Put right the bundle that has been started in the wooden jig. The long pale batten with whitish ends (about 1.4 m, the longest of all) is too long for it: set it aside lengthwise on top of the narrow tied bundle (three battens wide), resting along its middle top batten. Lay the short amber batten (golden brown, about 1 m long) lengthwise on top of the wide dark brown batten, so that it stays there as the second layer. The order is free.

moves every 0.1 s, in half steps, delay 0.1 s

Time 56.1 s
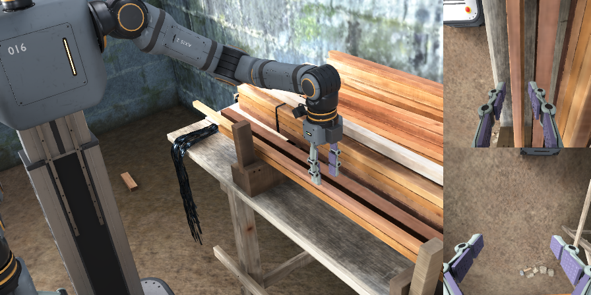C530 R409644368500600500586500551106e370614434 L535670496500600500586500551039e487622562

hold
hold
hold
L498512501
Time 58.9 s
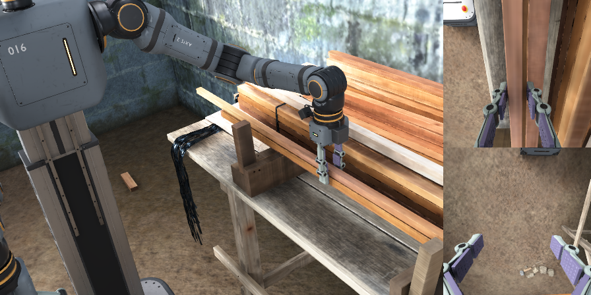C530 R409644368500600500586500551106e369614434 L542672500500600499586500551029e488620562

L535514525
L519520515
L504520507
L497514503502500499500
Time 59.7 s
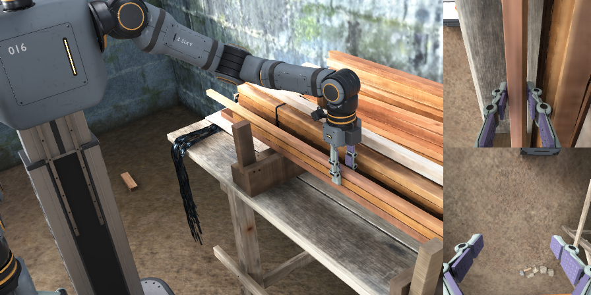C530 R409644368500600500586500551106e369614434 L547678503500600500586500551029e488621560

hold
hold
hold
hold
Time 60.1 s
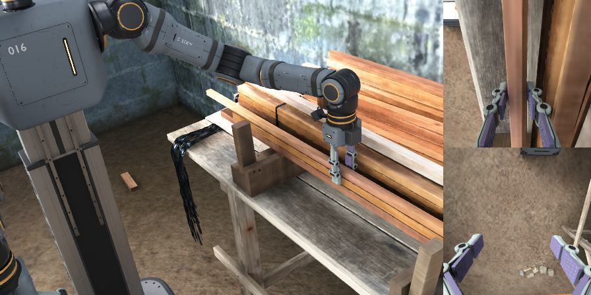C530 R409644368500600500586500551106e369614434 L547678503500600500586500551029e488621560

hold
L496500501500500500510
L496498501500500500508
L496486501
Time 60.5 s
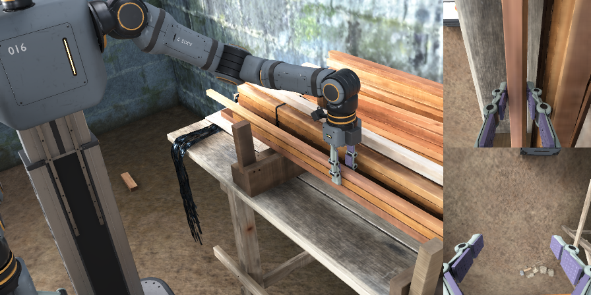C530 R409644368500600500586500551106e370614434 L547678503500600500586500551029e488621560

L496468501
L496440501
L496416501
L494396500
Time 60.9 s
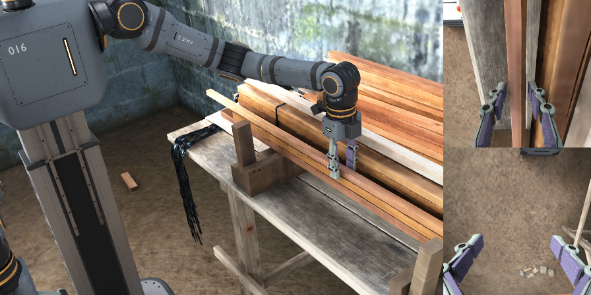C530 R409644368500600500586500551106e370614434 L547670503500600500586500551037e490618562

L491384497500500500518
L476392489
L458410479501500502540
L451436475501500502540
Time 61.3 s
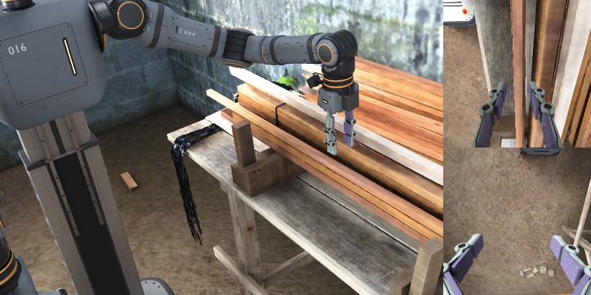C530 R409644368500600500586500551106e369614434 L545653502501600500586499551040e493612564

L456458478501500502535
L471478486
hold
hold
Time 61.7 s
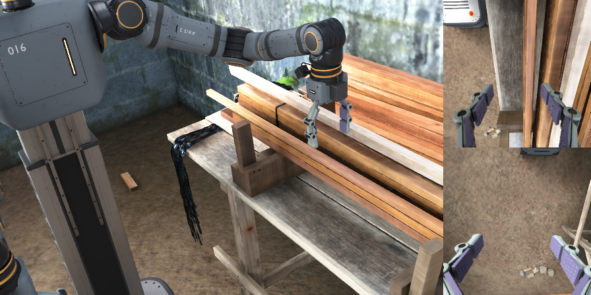C530 R409644368500600500586500551106e370614434 L539646498500600500586500551079e494611563

hold
hold
hold
hold
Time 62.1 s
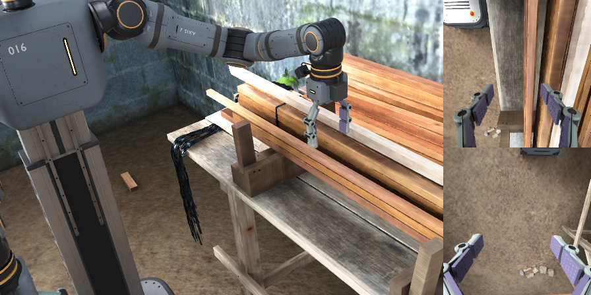C530 R409644368500600500586500551106e370614434 L539647498500600500586500551079e494611563

hold
hold
hold
hold
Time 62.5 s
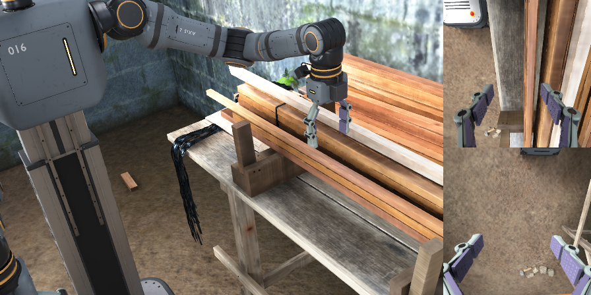C530 R409644368500600500586500551106e370614434 L539647498500600500586500551079e494611563

hold
hold
hold
hold
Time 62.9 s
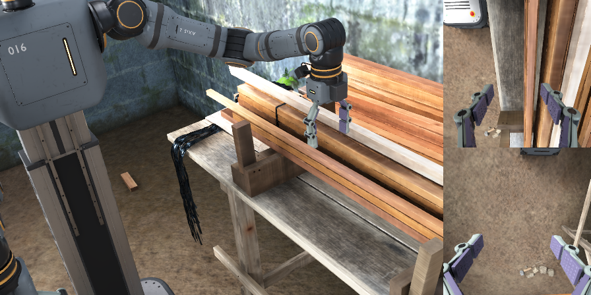C530 R409644368500600500586500551106e370614434 L539647498500600500586500551079e494611563

hold
hold
hold
hold
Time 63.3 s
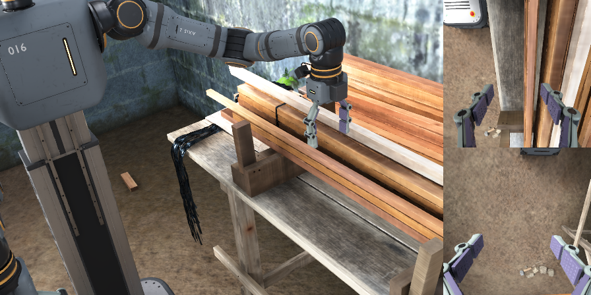C530 R409644368500600500586500551106e370614434 L539647498500600500586500551079e494611563

hold
hold
hold
hold
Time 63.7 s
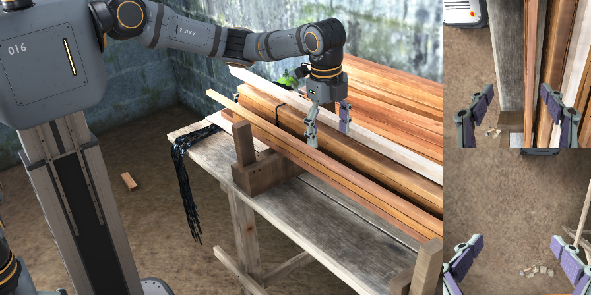C530 R409644368500600500586500551106e370614434 L539647498500600500586500551079e494611563

hold
hold
hold
hold
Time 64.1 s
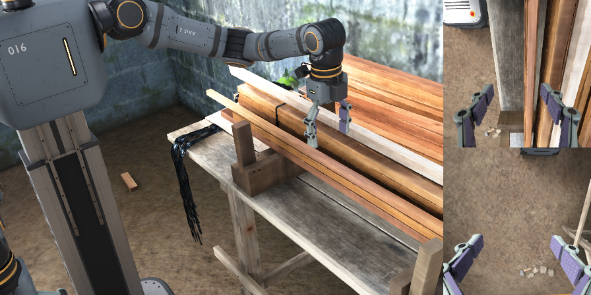C530 R409644368500600500586500551106e370614434 L539647498500600500586500551079e494611563

done
